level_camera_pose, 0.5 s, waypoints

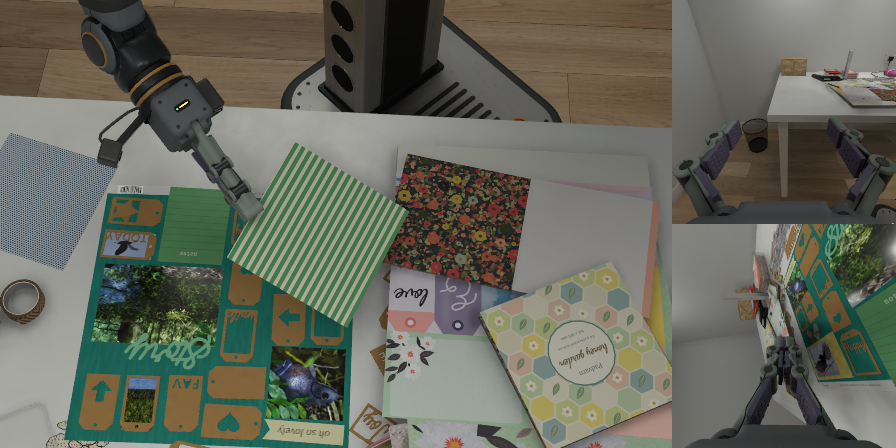R -107 902 504, 60 38 -70, -24 92 30, 0. L 668 864 908, -4 7 -100, -100 -1 4, 106. Camera 1004, -1 88 47, 100 1 0
R473725376560538430476592530000 L667716477496507400400499504106

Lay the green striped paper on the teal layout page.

R447729365536538415485593535000
